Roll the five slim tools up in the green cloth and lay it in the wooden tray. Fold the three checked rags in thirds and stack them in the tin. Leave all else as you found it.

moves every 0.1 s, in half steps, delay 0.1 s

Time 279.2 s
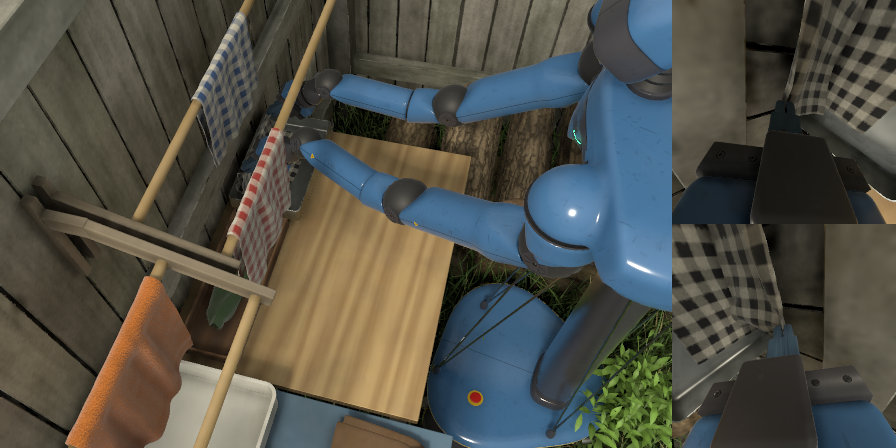C558 R440827549426564521438423517002e556778505 L426826502426564521562577482002e524771434

L502498499
hold
hold
hold
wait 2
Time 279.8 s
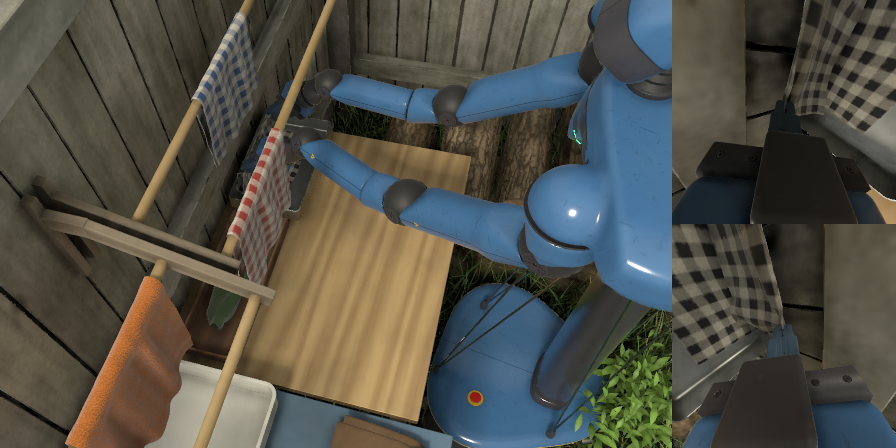C558 R440826549426564522438423517002e556778505 L426826502426564521562577482002e524771434

L501498502
hold
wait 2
R498498501499500503500 L497498499502500504500
R494496501501500506500 L494496501501500506500
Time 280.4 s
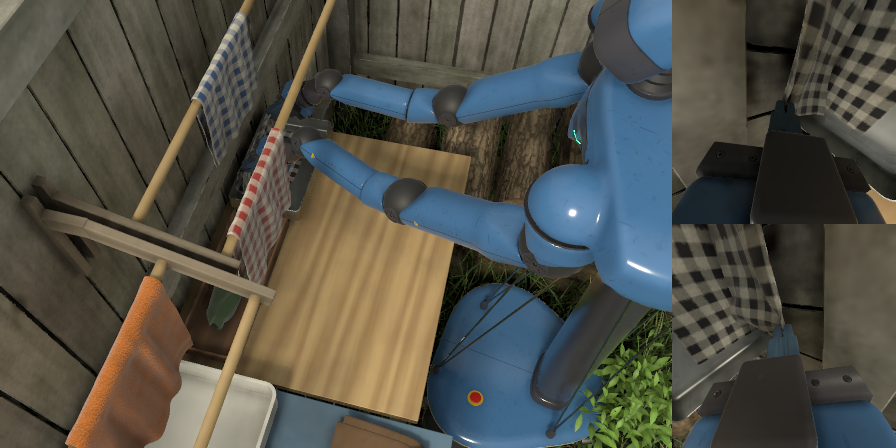C558 R440826549426564522438423517002e556778505 L426826502426564521562577482002e524771434

R490496502502500510500 L492496501502500510500
R490496502503500512500 L491496504503500512500
R493496503505500511500 L492498501502500510500
R495496502503500507500 L493496503503500507500
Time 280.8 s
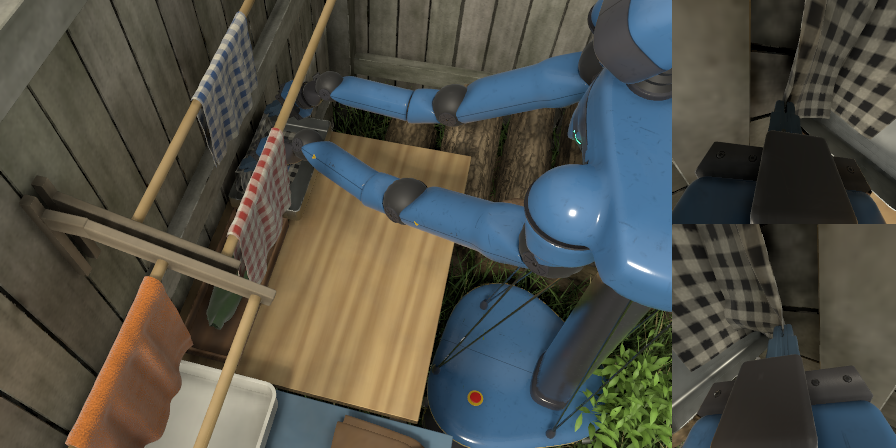C558 R438826549422558522444419516002e556779505 L424826502422558522556581483002e524770434

R497500499 L498502501
R502506499 L504506498
R505512498 L507510497499500498500
R510514498499500498500 L509512496
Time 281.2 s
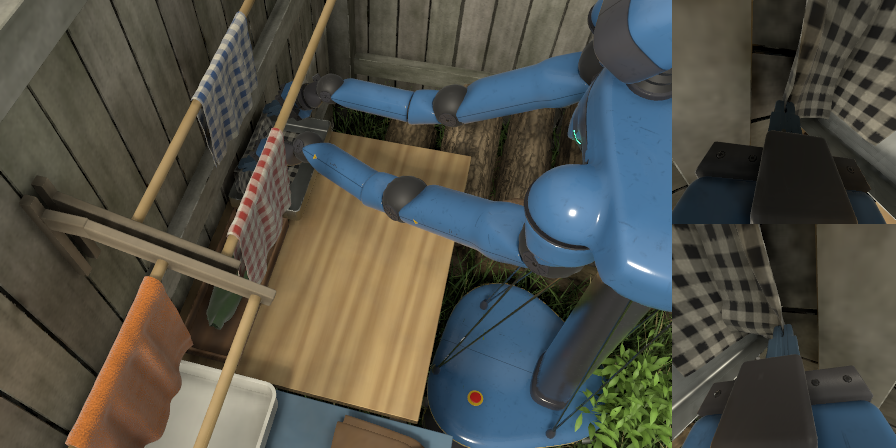C558 R437827549421556523446417515002e557779505 L424827503421556523554583484002e524770434

R514512496498500495500 L512514497498500496500
R515512495497500493500 L514514496498500495500
R517512494499500492500 L517510494498500490500
R520512495498500490500 L521512493497500488500
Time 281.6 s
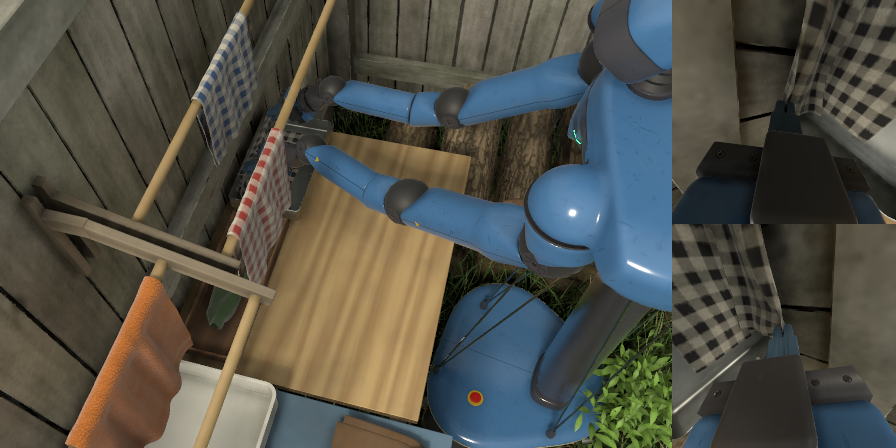C558 R440830548423560522442420517002e558781505 L427830502423560522557580483002e526773433

R522512495497500488500 L521514493497500488500
R524514494497500488500 L521514493497500488500
R521516493497500488500 L521516493497500488500
R521518493496500486500 L522518495497500488500
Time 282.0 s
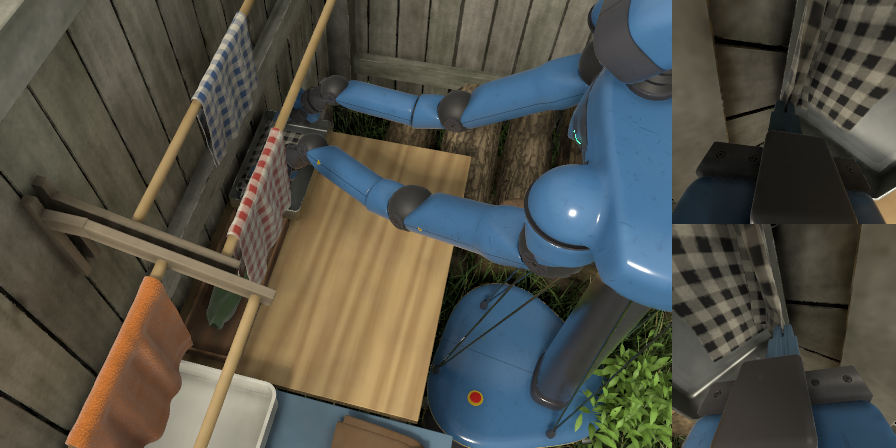C558 R444832547428566521437425518002e560783504 L431832500428566521564575482002e527776432

R521520493496500486500 L524518494497500488500
R523522492497500488500 L524520494496500486500
R524522494497500488500 L523522492496500486500
R524522494496500486500 L523520492494500487500
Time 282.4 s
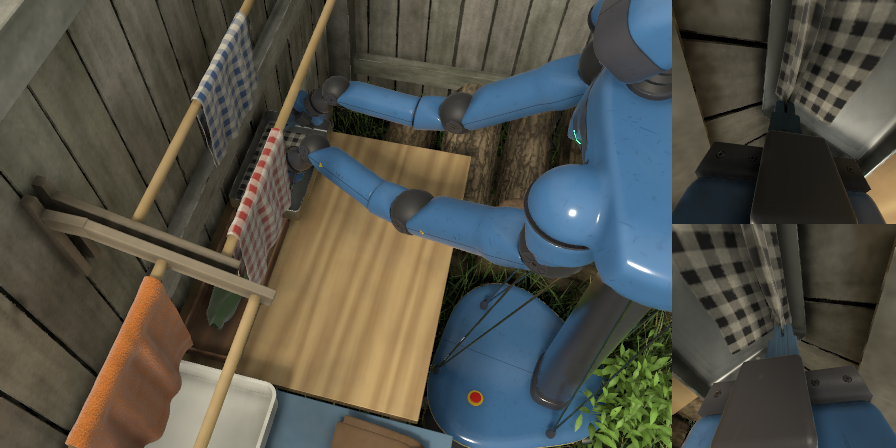C558 R450837546435574519429432520002e561784503 L436837499435574519571567480002e528777431

R524520494496500486500 L523522492495500489500
R521518493497500488500 L522520495497500488500
R519518494497500488500 L522518495497500488500
R519518494497500488500 L520518495497500488500
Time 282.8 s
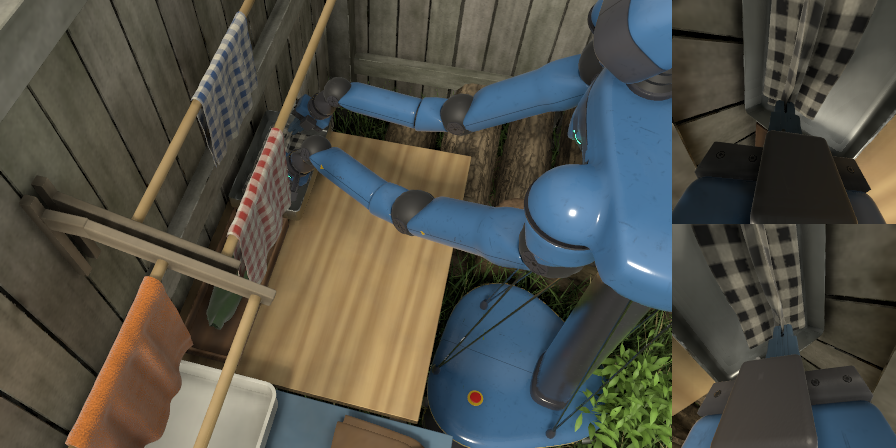C558 R454841545442579517424439522002e561785503 L441842498441579516576561478002e529778431

R522518495495500489500 L519518494497500488500
R522520495495500489500 L521518493497500488500
R519518494497500488500 L521518493497500488500
R519516494497500488500 L519518494497500488500
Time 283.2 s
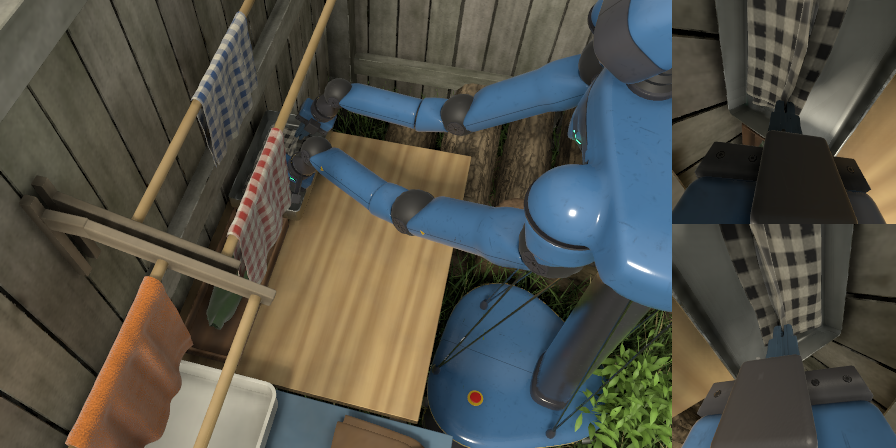C558 R458846543448584514419447523002e561785504 L445846496449584515581554476002e529778431

R517514494498500490500 L515514495498500490500
R514512496499500492500 L514512496499500492500
R512510497 L512510497498500495500
R508506499498500496500 L507506497498500496500
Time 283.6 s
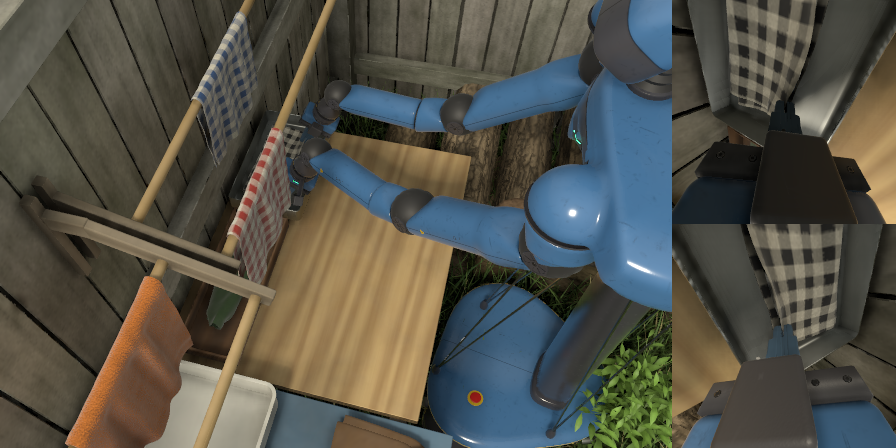C558 R462849542455588513415453524002e561784504 L449849495455588513585547476002e528777432

hold
L502500499
hold
hold
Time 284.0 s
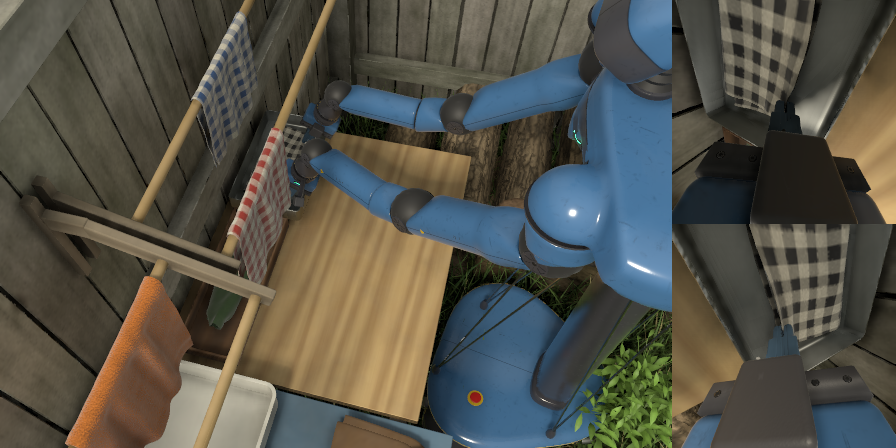C558 R463850542456589512414455525002e561784504 L450850495456589512586545475002e528777432

R499494498501500502500 L498492501501500502500
R497486499502500505500 L497486499502500504500
R496476500501500508500 L496476500501500508500
R492466501503500512500 L492466501503500512500
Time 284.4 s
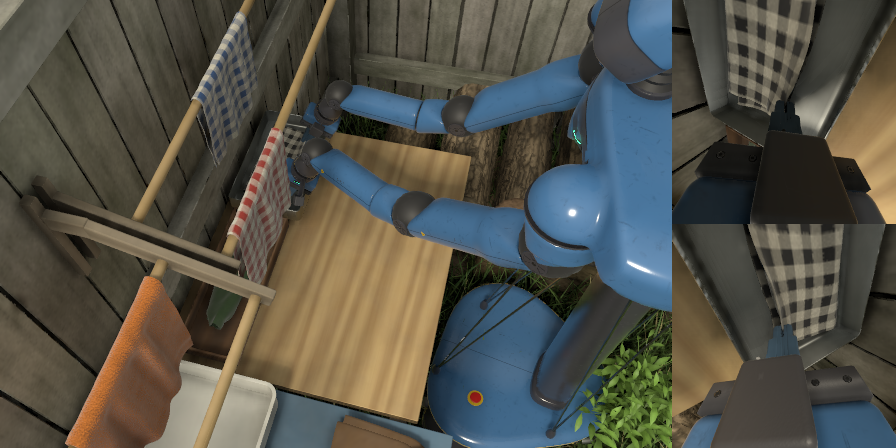C558 R462848542454588513416452524002e562785503 L449848495454588513585547476002e529779431

R492458501505500515500 L492458501505500515500
R489452500506500517500 L489452500506500517500
R489450500506500517500 L491450500504500518500
R491448500506500517500 L491448500504500518500
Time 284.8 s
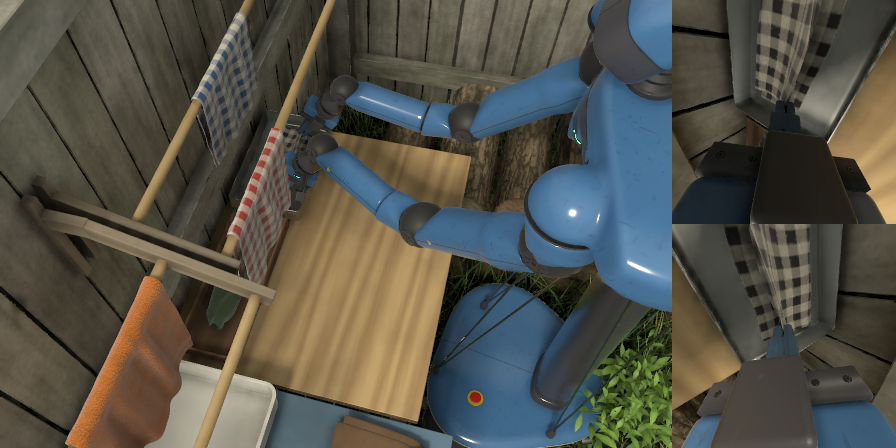C558 R460839542444581516422442522002e566790501 L447839495445582516578558477002e533784428

R494450501505500515500 L494450501505500515500
R496450500504500514500 L496452502504498514500
R500454500503500512500 L498454501504498514500
R502454499503500512500 L502454499503500512500
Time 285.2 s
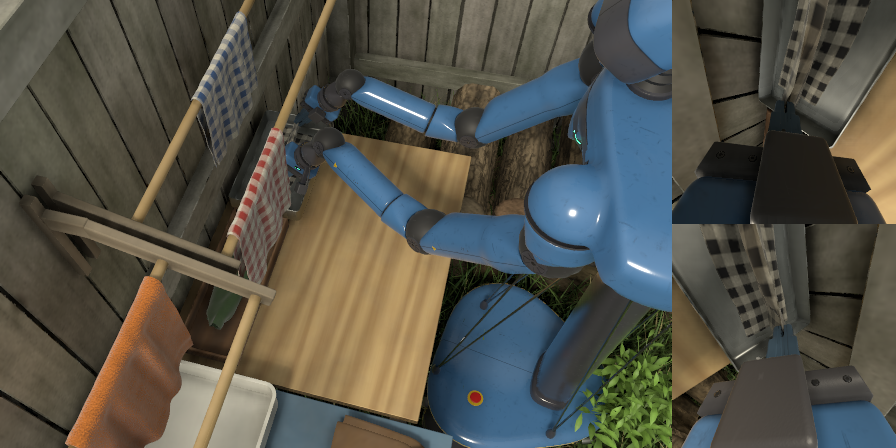C558 R459828542436574519428433520002e569793500 L446828496436574518572567480002e536788426

R504452500503500512500 L505452498502500510500
R508452499503500512500 L507452497502500510500
R510450498502500510500 L510452498503500512500
R511452495502500510500 L512450497502500510500
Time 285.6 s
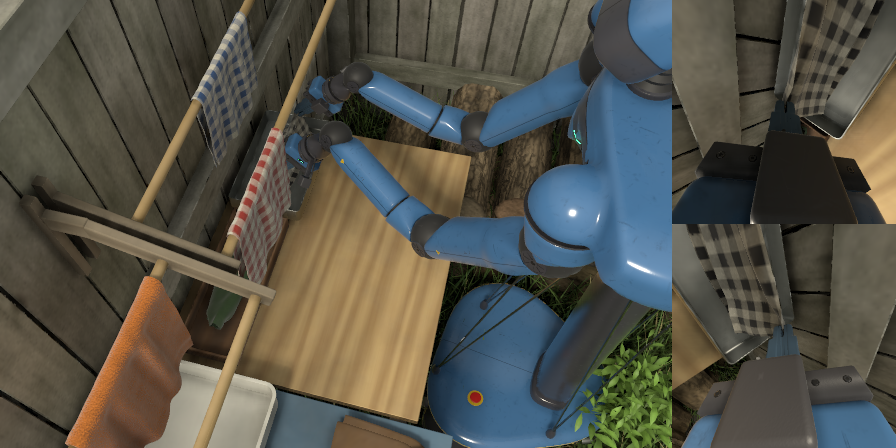C558 R461816542429568520435426519002e573796499 L447816495429568520565574481002e540791424

R513452494502500510500 L512452497501500508500
R514454496503500507500 L512454497503500507500
R514456496502500505500 L514456496503500507500
R514460496501500506500 L515460495501500508500
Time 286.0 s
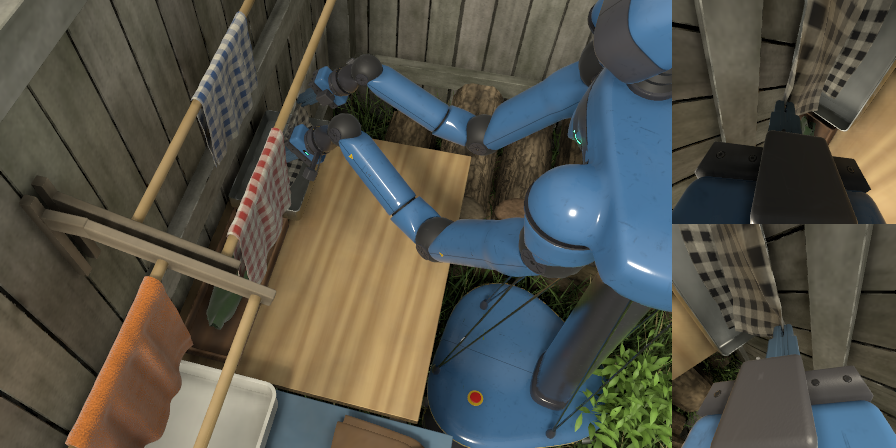C558 R463806541425563522439422517002e576798498 L450806494425563521561577483002e542793423

R515462495501500506500 L517462494501500506500
R519462494502500505500 L520464495502500505500
R523462492502500505500 L524464494502500504500
R525466493502500504500 L525464491500500504500
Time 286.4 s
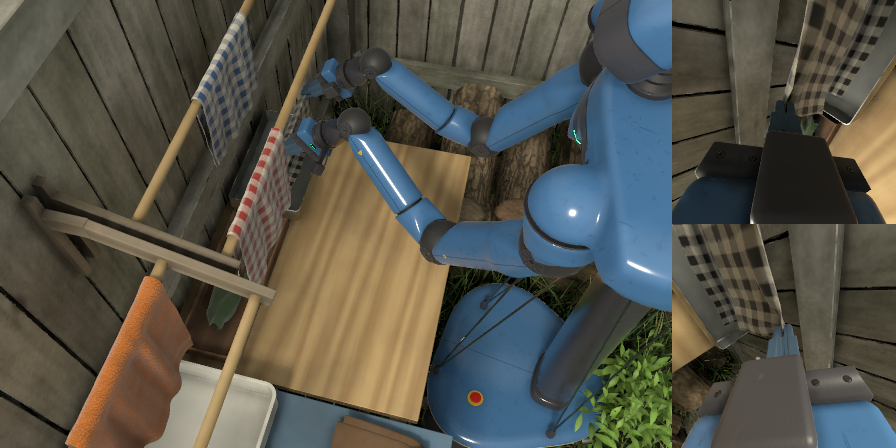C558 R467799540423560522442420516002e577799498 L454799493423560522558580483002e544794422

R525468493502500504500 L525466491500500504500
R523472492 L524472494502500504500
R517480494499500503500 L518478496
R512486497 L512486497501500502500
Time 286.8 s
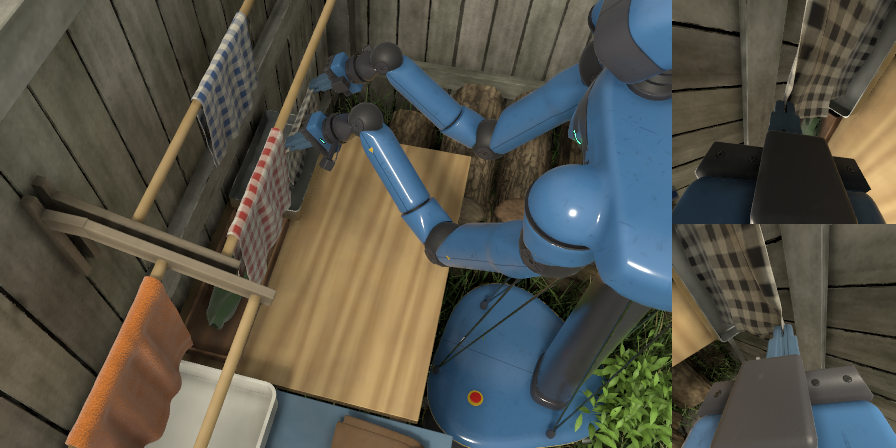C558 R473792538422558523444418516002e580800497 L459792492422558522556581484002e547796422

R505492498501500502500
L502498499
R500500500 L500498500
hold
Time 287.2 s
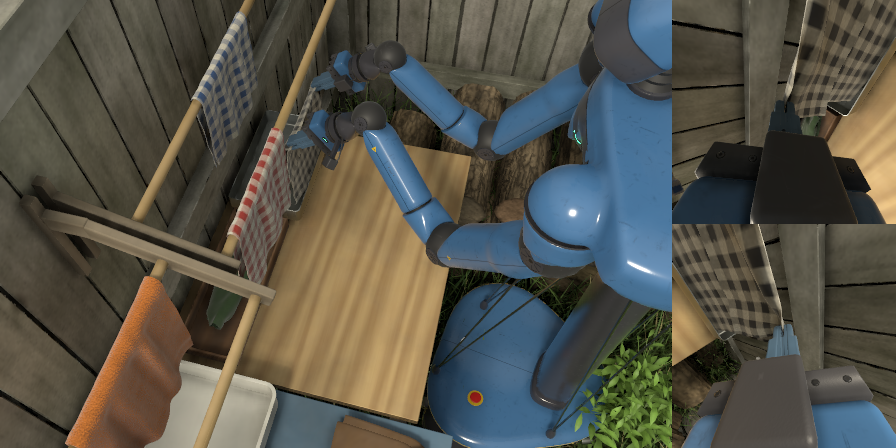C558 R473791538421557523445418516002e581801497 L460791492421558522555582484002e547796422

hold
hold
hold
hold
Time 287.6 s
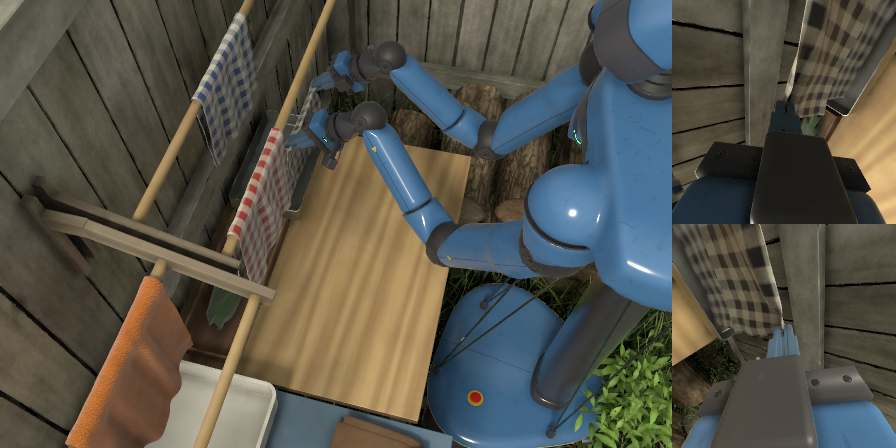C558 R473791538421557523445418516002e581801497 L460791492421558522555582484002e547796422

hold
hold
hold
hold
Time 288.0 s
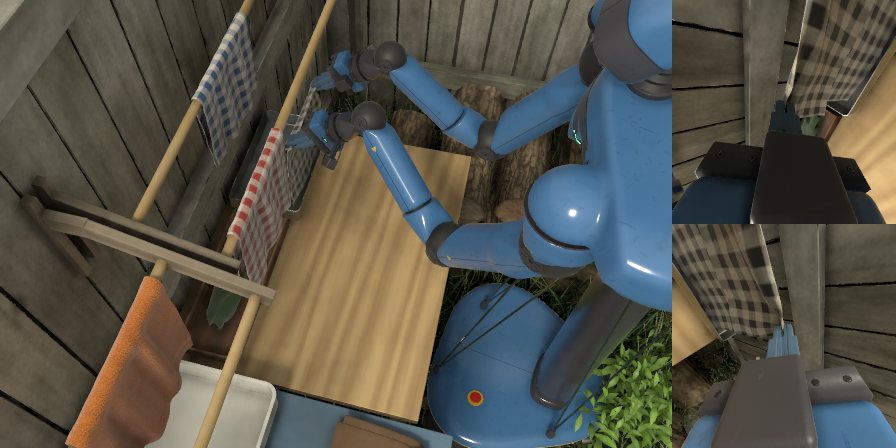C558 R473791538421557523445418516002e581801497 L460791492421558523555582484002e547796422

hold
hold
hold
hold
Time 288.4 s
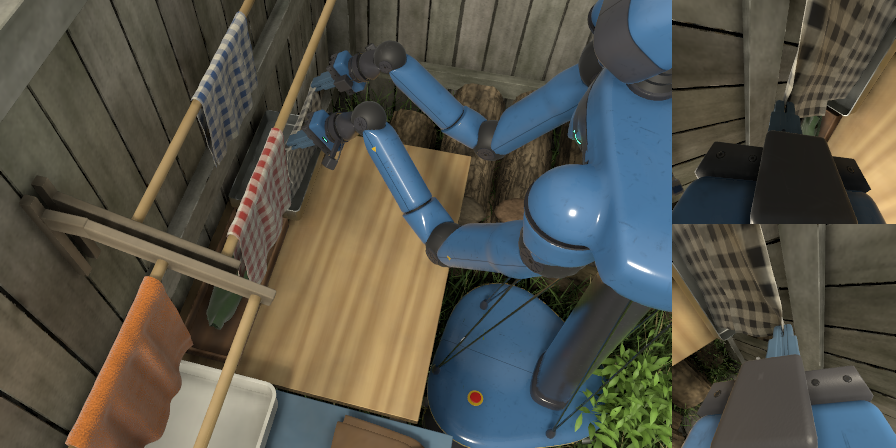C558 R473791538421557523445418516002e581801497 L460791492421558523555582484002e547796422

hold
R496498502 L496500502
R492498501 L492500501
R485500505 L484498503
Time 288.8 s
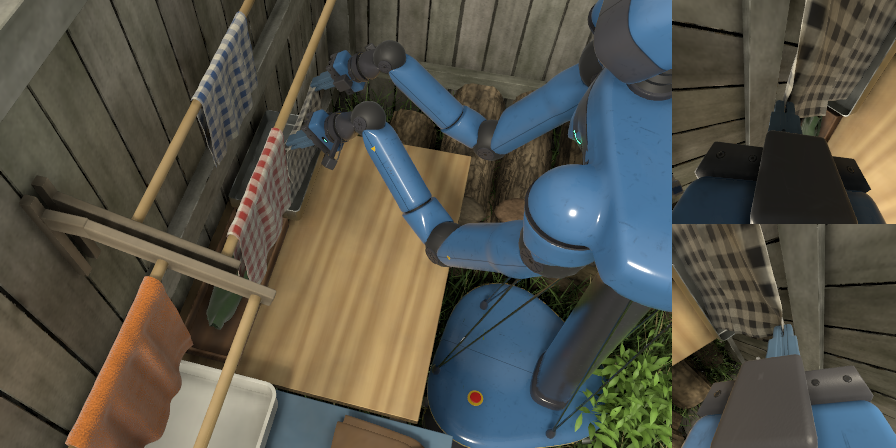C558 R472791538421557523445418516002e580800497 L459791492421558522555582484002e547796422

R480502505 L478500505
R476500506 L476502506
R475500507 L475500507
R475500507 L475500507
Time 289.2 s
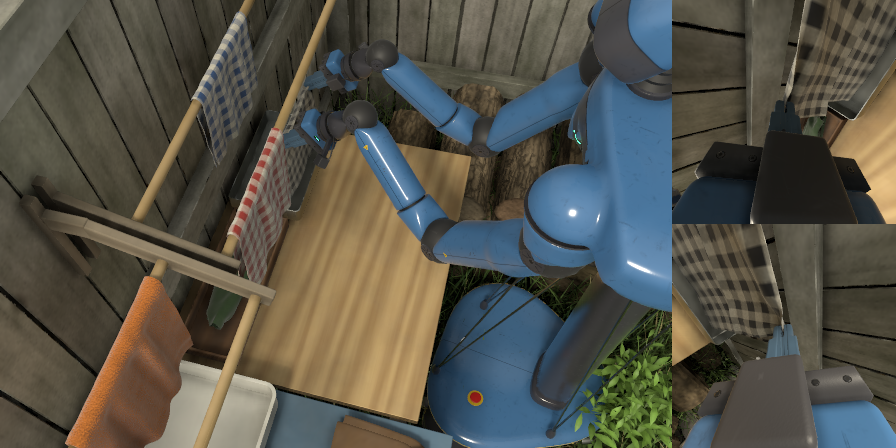C558 R467791540421557523445418516002e576798498 L454791493421558522555582484002e544793424

R476502506 L476502506
R478506505 L478506505
R478512505 L478510505
R479516507500500500500 L480518505
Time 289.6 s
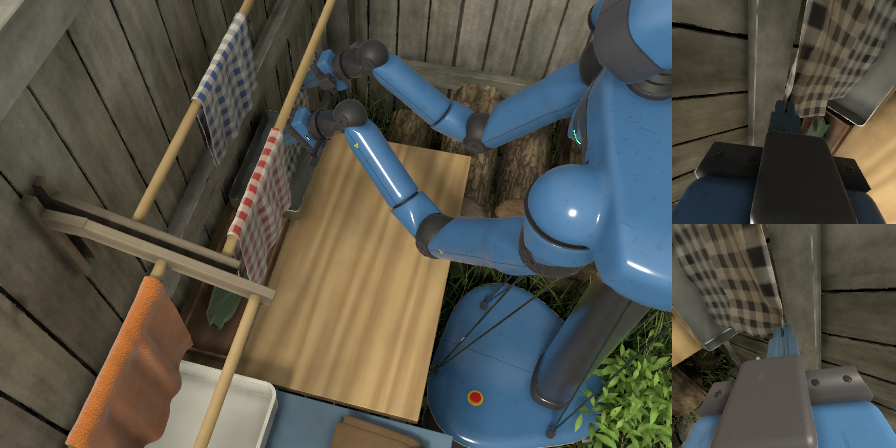C558 R462793541421557523445418516002e573796499 L449793495421558522555582484002e541791425

R481518506499500498500 L481520506499500498500
R485518505 L485516505
R490514502 L490512502
R496506502500500500500
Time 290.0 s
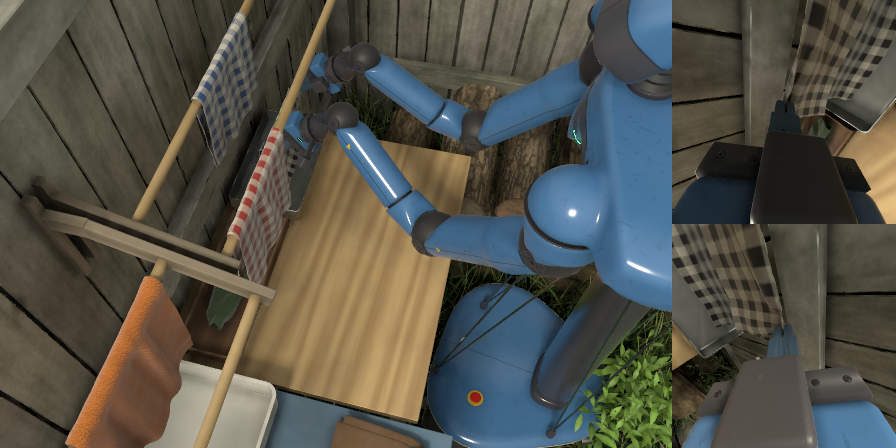C558 R458797542422558522444419516002e572795500 L445797496422559522556581484002e539790425

L500500500
hold
hold
hold
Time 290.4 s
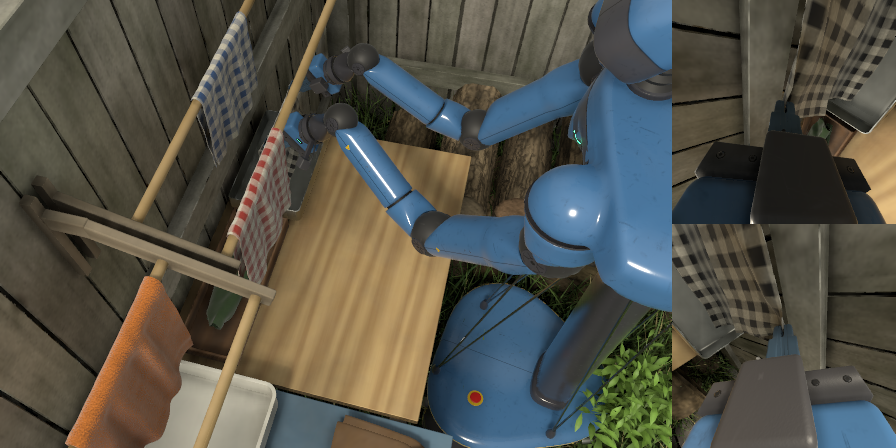C558 R458797542422558522444419516002e572794500 L445797496422559522556581484002e539790425

hold
hold
hold
hold
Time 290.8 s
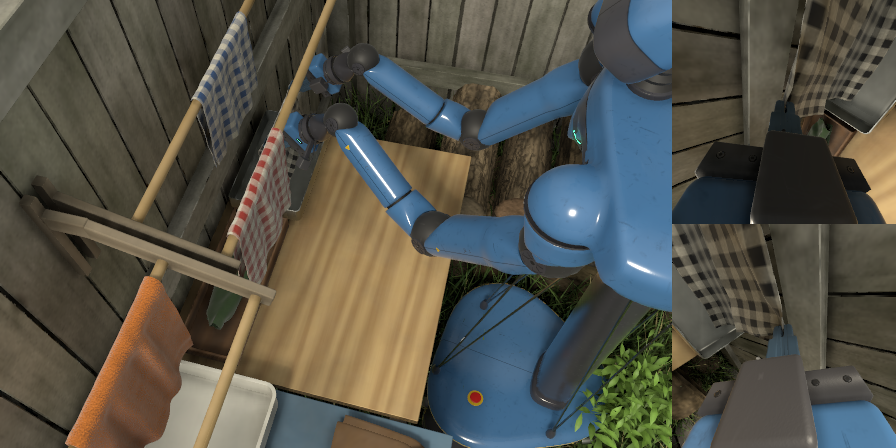C558 R458797542422558522444419516002e572794500 L445797496422559522556581484002e539790425

hold
hold
hold
R502494499 L502496499
